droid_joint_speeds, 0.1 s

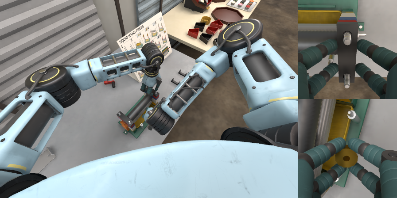R joints 91 21 -127 137 41 -80 -104, 304 -70 129, 41 0 -91, -55 -80 -25, 2, tips 19 -9 131, 19 9 131, -19 9 131, -19 -9 130. L joints 76 -2 -91 74 -103 86 27, 432 -93 168, -1 0 -100, 64 -77 0, 22, tips 18 19 130, 19 -19 130, -19 -20 130, -19 19 130. Torso joints 843. Base. Camera 117 -14 674, 46 -10 -88, -21 -98 0

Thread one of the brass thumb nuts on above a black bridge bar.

[0.00, 0.00, 0.00, 0.00, 0.00, 0.00, 0.00, 0.98, 0.000, 0.000, 0.000, 0.000, 0.000, 0.000, 0.000, 0.000, 0.000, 0.000, 0.000, 0.000, 0.00, 0.00, 0.00, 0.00, 0.00, 0.00, 0.00, 0.75, 0.000, 0.011, 0.000, 0.000, -0.009, 0.000, 0.000, -0.011, 0.001, 0.000, 0.019, 0.001, 0.000, 0.000, 0.000, 0.00]
